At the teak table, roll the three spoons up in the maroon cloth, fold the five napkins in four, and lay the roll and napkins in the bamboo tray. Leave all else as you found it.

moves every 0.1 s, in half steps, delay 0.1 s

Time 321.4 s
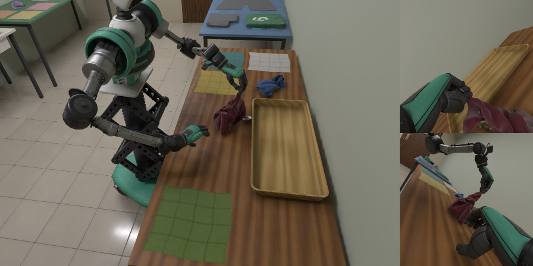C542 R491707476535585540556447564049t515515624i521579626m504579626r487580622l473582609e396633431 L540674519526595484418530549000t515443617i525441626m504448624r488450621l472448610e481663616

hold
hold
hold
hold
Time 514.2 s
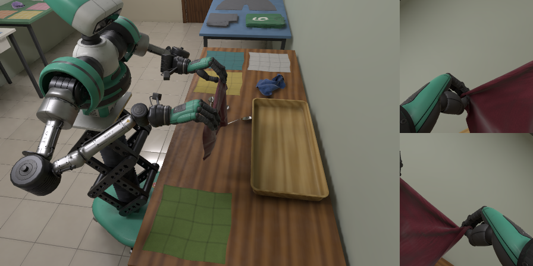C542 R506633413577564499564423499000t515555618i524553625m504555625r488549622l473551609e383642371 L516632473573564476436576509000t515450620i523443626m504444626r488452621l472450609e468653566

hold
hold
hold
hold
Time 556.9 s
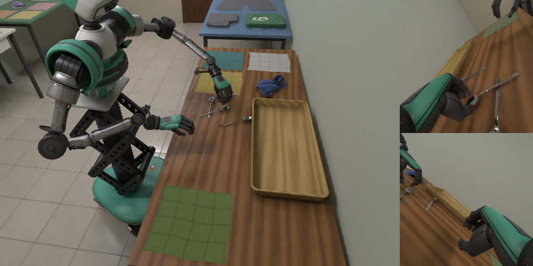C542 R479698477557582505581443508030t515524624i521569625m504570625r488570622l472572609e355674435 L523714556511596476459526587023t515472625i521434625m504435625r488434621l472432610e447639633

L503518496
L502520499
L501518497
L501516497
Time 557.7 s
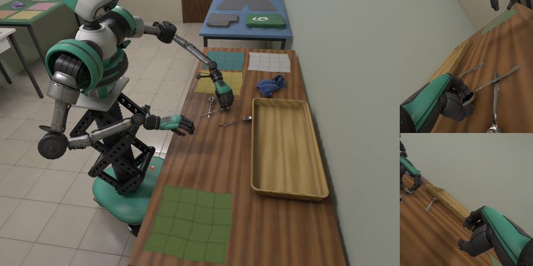C542 R479698477557582505581443508030t515524624i521569625m504570625r488570622l472572609e355674435 L525720556511597476460526588023t515472625i521434625m504435625r488434621l472432610e449644629

hold
Lt500494500i500505500m500504500r500504500l501506500
hold
Li500505500m500505500r500504500
Lt500496499i500502500m500501500r500503500
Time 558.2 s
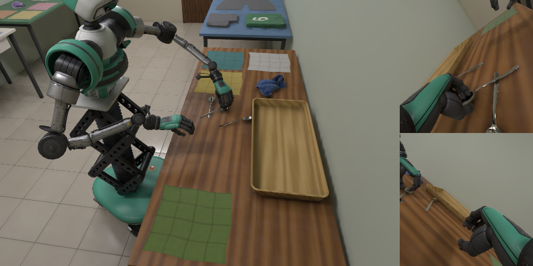C542 R479698477557582505581443508030t515524624i521569625m504570625r488570622l472572609e355674435 L525720556511597476460526588016t515468625i521438625m504437625r488437621l473436610e449644629

Lt500492498i500504499m500502500
Lt499500500i500501500m500501500
Lt500497500i500505500m500505500r500504500l500506500
hold
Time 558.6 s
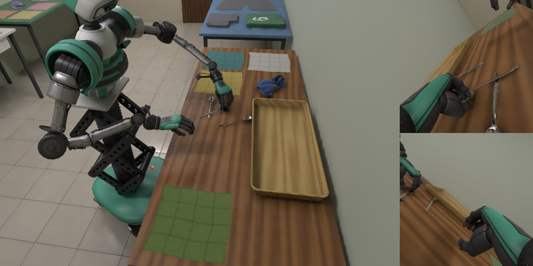C542 R479698477557582505581443508030t515524624i521569625m504570625r488570622l472572609e355674435 L525720556511597476460526588007t515462624i521442625m504440625r488440621l473438610e449644629

Lt500497500i500505500m500505500r500504500l500506499
Lt500502500i500505500m500505500r500505500l500505499
Lt500502500i500501500m500505500
Lt500498499i500502499m500500499r500506500l500504500
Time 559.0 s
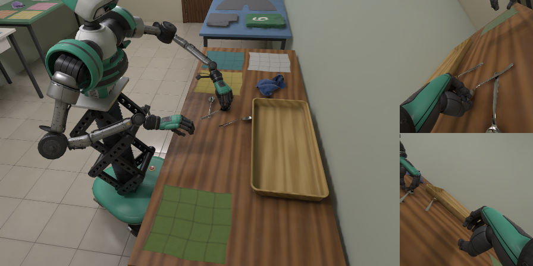C542 R479698477557582505581443508030t515524624i521569625m504570625r488570622l472572609e355674435 L525720556511597476460526588003t515463624i521445626m504445625r488444622l473445609e449644629

Lt501490497i500503498m500500499
Lt501486496i500506498m500500499r500502499
Lt501485495i499508497m500502499r500502499
hold
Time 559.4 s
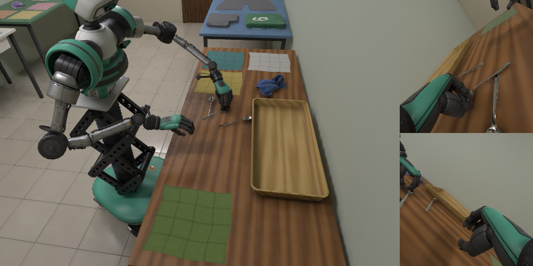C542 R479698477557582505581443508030t515524624i521569625m504570625r488570622l472572609e355674435 L525720556511597476460526588001t516462624i521446625m504447624r487448622l473449609e449644629

Li499509497
Lt500488496
Lr501503499
hold
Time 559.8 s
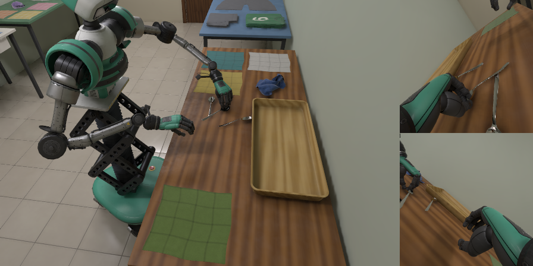C542 R479698477557582505581443508030t515524624i521569625m504570625r488570622l472572609e355674435 L525720556511597476460526588000t516461624i521446626m504448624r487447622l473449609e448644629

hold
L500498500
L500494500500498500500
L497486499
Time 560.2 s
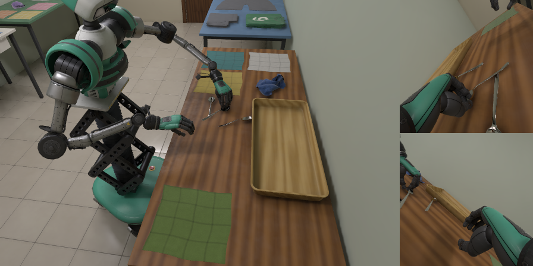C542 R479698477557582505581443508030t515524624i521569625m504570625r488570622l472572609e355674435 L525720556511597476460526588000t516461624i521446626m504448624r488447622l473449609e448644629

L497478499501498502500
L496472497503498501500
L498472496503496501500
L495476496i500509496m500503499r500502499
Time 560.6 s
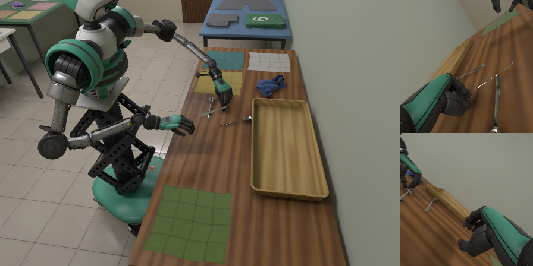C542 R479698477557582505581443508030t515524624i521569625m504570625r488570622l472572609e355674435 L524717555511597477458525587000t515460624i521447626m504447624r488449622l473449609e448641631

L496478497501496502500
L497480495501494502500
R500498500 L496484493501494502500
L493486490501492502500e506472503
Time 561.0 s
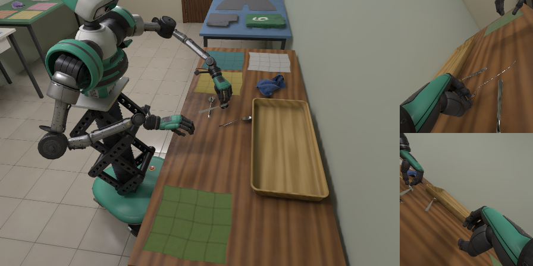C542 R479698477557582505581443508030t515524624i521569625m504570625r488570622l472572609e355674435 L523712555511597479455524586000t515461624i522447625m504447624r488449621l473449609e449637633

R501496497 L492488489503488501500
R503496496502502499500 L489488483504486503500
R503496496 L488488481504484503500
R502496499503502501500 L488488481502484504500m501504498
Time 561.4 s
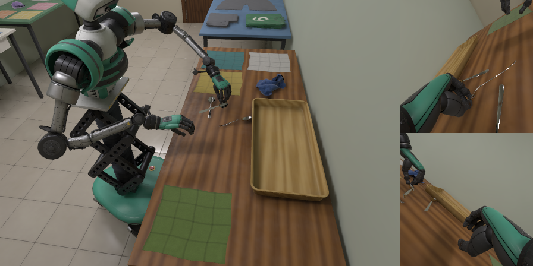C542 R479697477557582505581442508030t515524624i521569625m504570625r488570622l472572609e356674435 L522710552511598481448522583000t515461624i522447625m504447625r488449621l473449609e450631633

R502496499 L489488483502484504500e518452486
R502496499 L486490482502486504500e511466490
R503496496502502499500 L485492481503484505500e500496500
R503494496 L485490476502480504500e492526506
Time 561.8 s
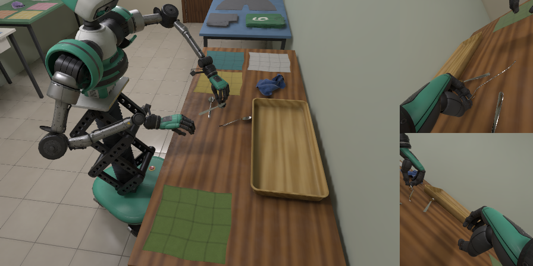C542 R480697477557582506582443506030t515524624i521569625m504570625r488570622l472572609e356674435 L520708549511598484440519577000t516461624i522447625m505448624r488449621l473449609e454621630

R503494496503502501500 L486490478503476505500e486542512
R503492496503502501500 L487486475504474503500e489538506
R503492496503502501500 L484488474505474504500
R503492496503502501500 L484488470504474503500
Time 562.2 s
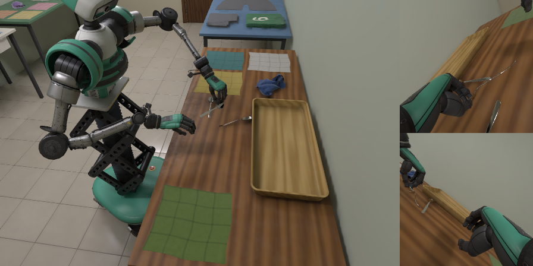C542 R480695476557582507582443504030t515524624i521569625m504570625r488570622l472572609e356674435 L517706545510599488428516568000t516461624i522447625m505448624r488449621l473449609e452627632

R504494495503502501500 L483490473502474504500
R504494495502504499500 L483492473502474504500
R504492495502504499500 L483492473503474505500
R503492496503502501500 L483492473505474504500
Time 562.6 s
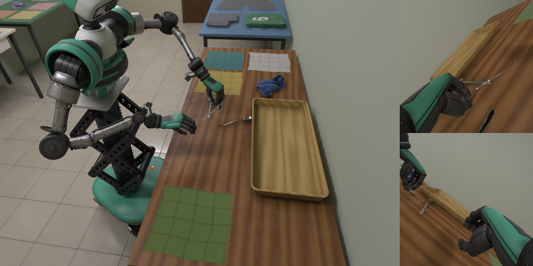C542 R481694475557582507582443502030t515524624i521569625m504570625r488570622l472572609e357674435 L514704539510599491417513554000t516461624i522447625m505448624r488449621l473449609e453632629

R503492496503502501500 L483490473504476503500m500505497
R503494496 L484492474504478503500
R504494498502502499500 L485494476503480505500
R504494498502502499500 L486494478503480505500
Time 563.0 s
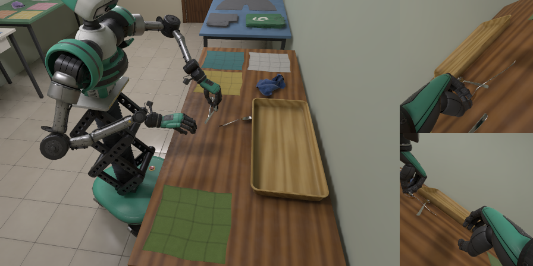C542 R482693474557582507582443499030t515524624i521569625m504570625r488570622l472572609e358674435 L510703534508600495408510539000t516461624i522447625m504448624r488449621l473449609e456634624

R503494496503502501500 L490496481502482504500
R501494497 L491494482503484501500
R501496497502502499500 L493496486503486501500e513498477
R502498499 L492496489501490502500
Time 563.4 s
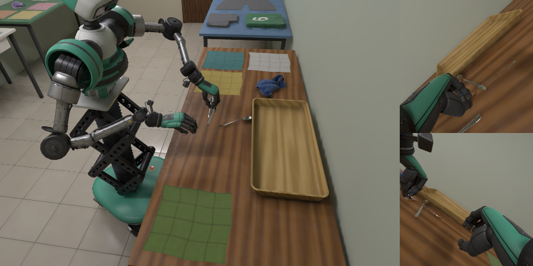C542 R482692474557582508582443498030t515524624i521569625m504570625r488570622l472572609e358674435 L508702530506600498404507527000t516461624i522447625m504448624r488449621l473449609e459636619

R502498499 L495496491501492502500
L497498495
hold
hold
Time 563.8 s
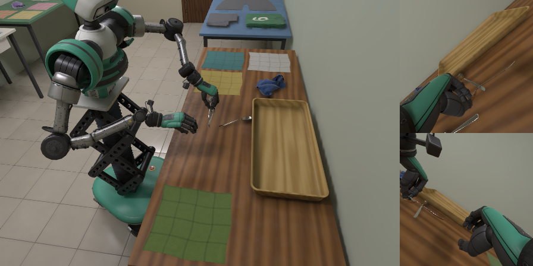C542 R483691474557581508582443497030t515524624i521569625m504570625r488570622l472572609e358675435 L507701528505600499402506521000t516461624i522447625m504448624r488449621l473449609e460635616

hold
R503498505501502502500t500501500
R506500512t500506499i500497500m500499500r500499500l500499500
R514500522499504503500t500501500i500499500m500500501
R518502529497508504500t500505499i500497499m500499500
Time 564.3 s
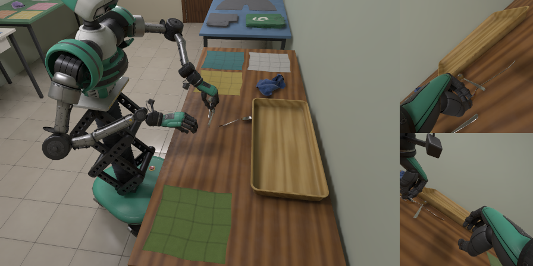C542 R483691475557582507582443496028t515526624i521569625m504570625r488570622l472572609e359676436 L507701528505600499402506521000t516461624i522447625m504448624r488449621l473449609e460635616

R524500537496510505500t500498501i500501500m500499500
R528500544495512507500t500498501m500499500
R530500550495512507500m500499500
R531500551495512507500t500499500m500501500r500499500l500499500
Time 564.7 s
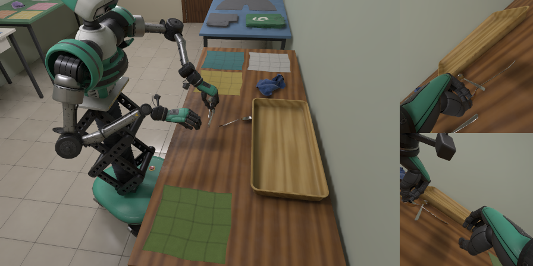C542 R488692481554584502584446492027t515527624i521568625m504569625r488569622l473571609e366683445 L507701528505600499402506521000t516461624i522447625m504448624r488449621l473449609e460635616

R533502550497512506500m500499500e553526563
R532502549497512506500t500501500m499500500e552520561 Lt499489497m500506497
R530502545496512505500i500499500m500499500e549514555
R528504540496510505500i500501500e549506538
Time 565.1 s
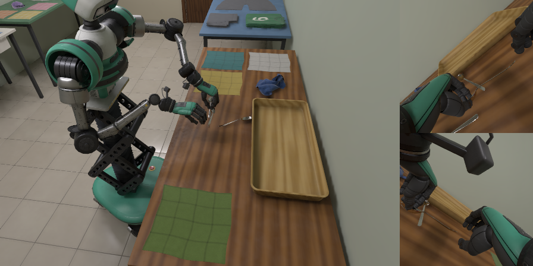C542 R494693491550586495585450486027t515526624i521568625m504568625r488568622l473570609e377688458 L507701528506600499402506521000t516461624i522447625m504448624r488449621l473449609e460635616

R526504532497506504500i500499500m500499500e545500517
R523506522498504501500m500499500e537498506
R519508515e528498497
R514514509e520496492
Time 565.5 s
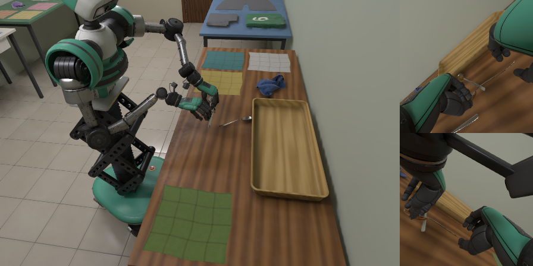C542 R499694497548587490586451482026t515526625i521568625m504568625r488568622l473570609e385689464 L507701528505600499402506521000t515461625i522448625m504449624r488450621l473449609e460635616

R513518507e514496493
R513522504e509498500
R513524504 Lt500488495i498507497
R511524503
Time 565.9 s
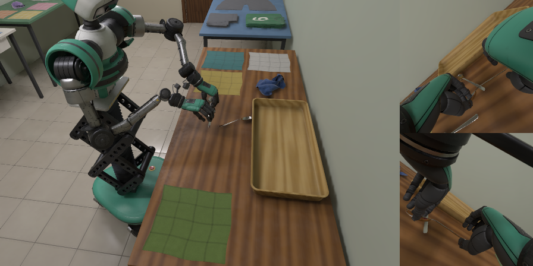C542 R502697499548587490585451482026t515526625i521567625m504567625r488568622l473570609e389688463 L507701528506600499402506521000t515461625i522448625m504449624r488450621l473449609e460635616

R508518503
R505512502
R503506501
hold
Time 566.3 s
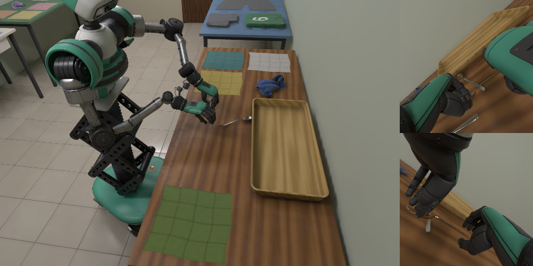C542 R504701499548587490585451482026t515526625i521567625m504567625r488568622l473570609e389689464 L507701528505600499402506521000t516461624i520447625m504449624r488450621l473449609e460635616

hold
Rt500503500i500498500m500497500r500497500l500497500
Rt500503499i500499500m500499500r500495500l500495500
Rt501511497i500495499m500497499
Rt500502500i500497500m500497500
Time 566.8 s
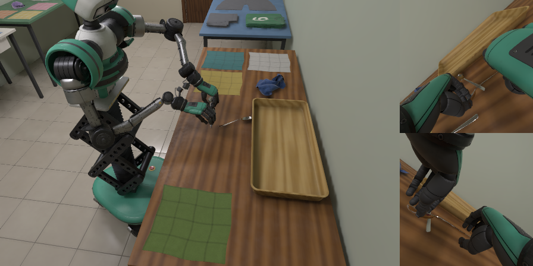C542 R504702499548587490585451482022t515529624i521566625m504566625r488565622l473567609e389689464 L507701528505600499402506521000t516461624i520447625m504449624r488450621l473449609e460635616

Rt500507498i500497499m500498499
Rt501513496i500494498m500496499
Rt500500501i500498501m500497501r500497500l500497500 Lt499489496r500499500
Rt499497502m500497501r500496500l500496500
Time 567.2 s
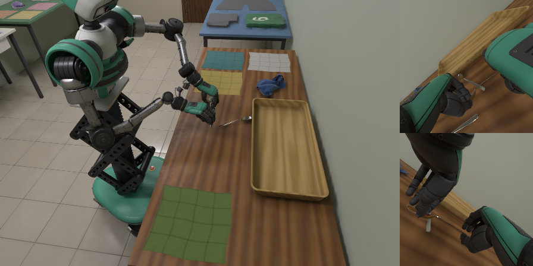C542 R504702499548587490585451482006t516540621i521560624m504562624r488563622l473566609e389689464 L507701528505600499402506521000t516461624i520447625m504449624r488450621l473449609e460635616

Rt499494503i500500502m500497501l500496500
Rt500501500i500498499m500499499
Rt501510497i500494498m500497499r500495500l500495500
Rt500503500i500494500m500495500
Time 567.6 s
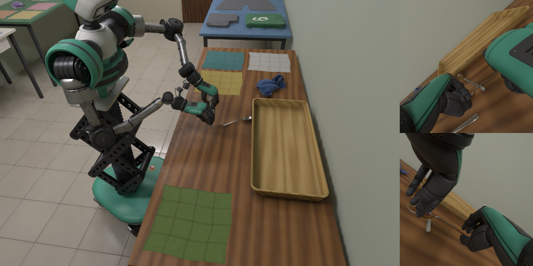C542 R504702499548587490585451482008t515536624i521559625m504559625r488559622l473561609e389689464 L507701528505600499402506521000t515461624i520447625m504449624r488449621l473449609e460635616

Ri500498501m500496501r500495500l500495500
Rt499498502i500497501m500496501r500495500l500495500
Rt500501501i500495500m500495500
Rt500503501l500497500
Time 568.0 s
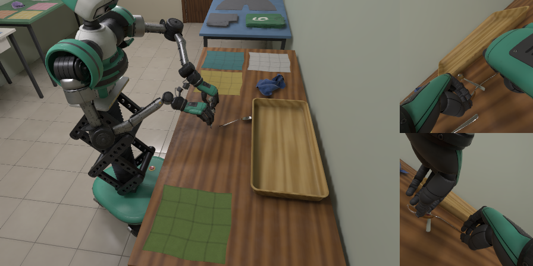C542 R504702499548587490585451482001t515539624i521555626m504554626r488553622l472555609e389689464 L507701528505600499402506521000t515461624i520447625m504449624r488449621l473449609e460635616

Rt500504500
Rt501509497i500494498m500497499
Rt502517493i499490496m500495498
Rt502518493i499489496
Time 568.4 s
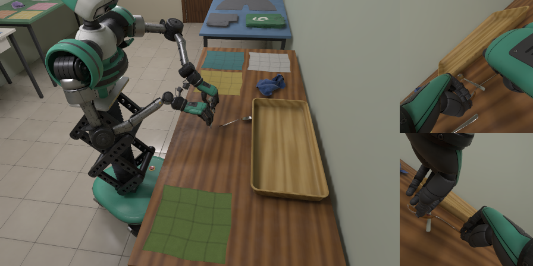C542 R504702499548587490585451482000t515542624i521552626m504550625r488551622l473553609e389689464 L507701528505600499402506521000t515461624i520447625m504449624r488449621l473449609e460635616

Rt501509497i499493498m500498499
Rt501501499i500497499m501500500
Rt501500500i500497499 Lt498489496i501506498
hold
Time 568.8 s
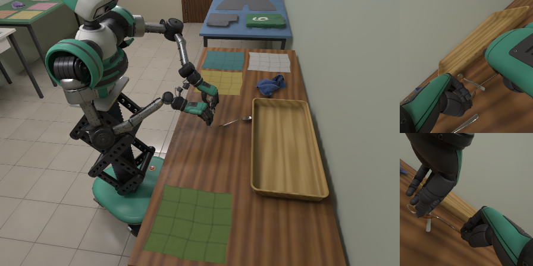C542 R504702499548587490585451482000t515542624i521552626m504550625r488551622l473553609e389689464 L507701528505600499402506521000t515461624i520447625m504449624r488449621l473449609e460635616

Rt500503499
hold
Rt500503499i500498499m500501500l500501500
Rt500498500i500503500m499504500r500504500l500504500
Rt500494500i500507500m499508500r500507500l500506500
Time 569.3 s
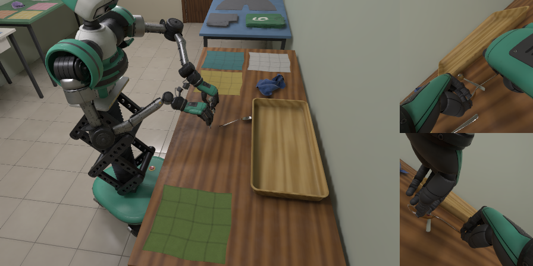C542 R504702499548587490585451482000t515542624i521552626m505550625r488551622l473553609e389689464 L507701528505600499402506521000t515461624i521447625m504449624r488449621l473449609e460635616

Rt500492500i500511501m500509500r500508500l500506500
Ri500506500l500506500
Rt500497500i500502499
hold
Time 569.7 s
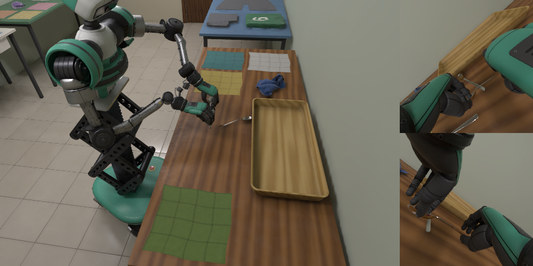C542 R504702499548587490585451482010t515535624i521561626m504559625r488559622l473560609e389689464 L507701528505600499402506521000t515461624i522447625m504449624r488449621l473449609e460635616

hold
Rt500495500i500505500m500505500r500505500l500505500
hold
hold
hold
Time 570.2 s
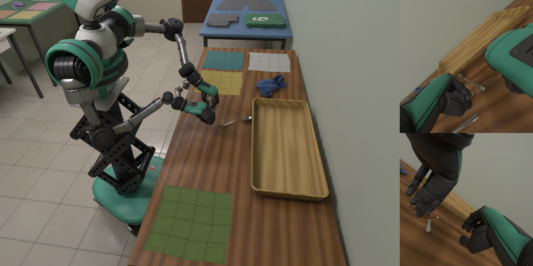C542 R504702499548587490585451482017t515531624i521563625m504563625r488563622l473566609e389689464 L507701528505600499402506521000t515461624i522447625m504449624r488449621l473449609e460635616

hold
R502500499
R504502500
R504504500e511496490
R504506500e510496485
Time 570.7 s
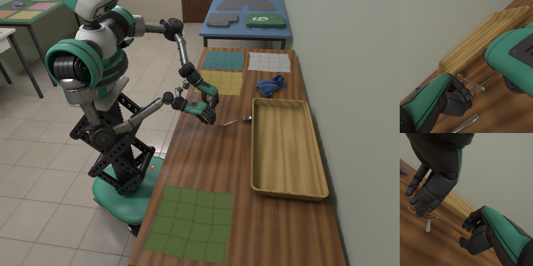C542 R505702499548587490585451482020t515529624i521564625m504565625r488565622l473567609e390689464 L507701528505600499402506521000t515461624i522447625m504449624r488449621l473449609e460635616

R504504498
R502504499
Lr500501499
L498498501
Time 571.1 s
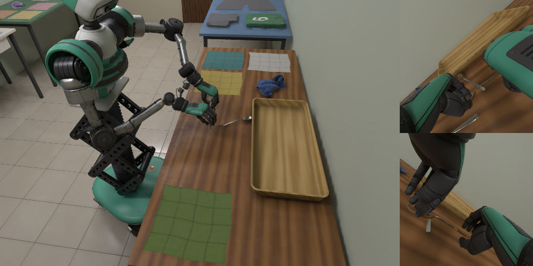C542 R505703499548587490585451482020t515529624i521564625m504565625r488565622l473567609e391688462 L507701528505600499402506521000t515461624i522447625m504449624r488449621l473449609e460635616

Rt500502500i500498500m500498500r500497500l500497500
Rt501502500i500499500m500499500
Rt501510498i500495499m500498499
Rt500501500i500499500m499500500
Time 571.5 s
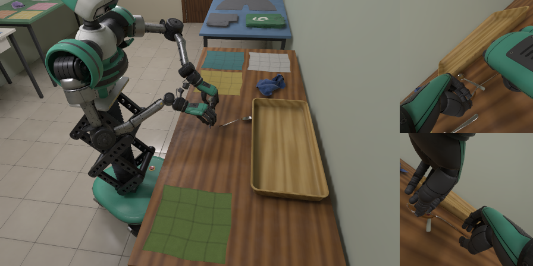C542 R505703499548587490585451482017t515531624i521563625m504563625r488562622l473564609e391688462 L507701528505600499402506521000t515461624i522447625m504449624r488449620l473449609e460635616

Rt501507498i500496499m500498499
Rt500497502i500500501m500499501
Rt500502500i500499500m500499500
Rt501511496i500494498m500497499 Lr500499501
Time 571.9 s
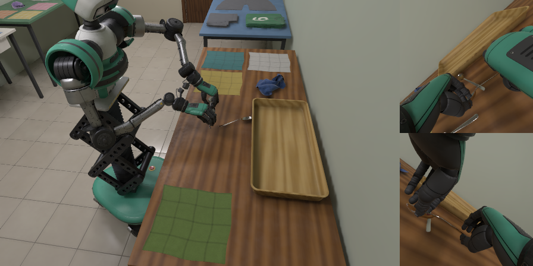C542 R505703499548587490585451482011t515535624i521560625m504562625r488562622l473564609e391688462 L507701528505600499402506521000t515461624i522447625m504449624r488449620l473449609e460635616

Rt500501500i500498500m500496500r500497500l500497500
Rt500501500i500499500m500499500r500496500l500496500
Rt500506499i500497500m500499500r500495500l500495500
Rt502518493i499490496m500496498r500499500l500499500
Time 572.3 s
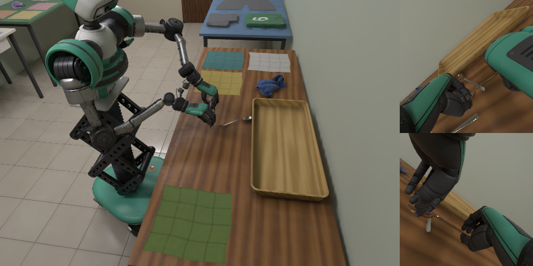C542 R505703499548587490585451482006t515538623i521558625m504559625r488559622l473561609e391688462 L507701528505600499402506521000t515461624i522447625m504449624r488448621l473449609e460635616

Rt502520491i499489496m500495498r500498500l500498500
Rt502516493r500496498l500497500
Rr500495498
Rt502516493i500490496m500497499r500494498
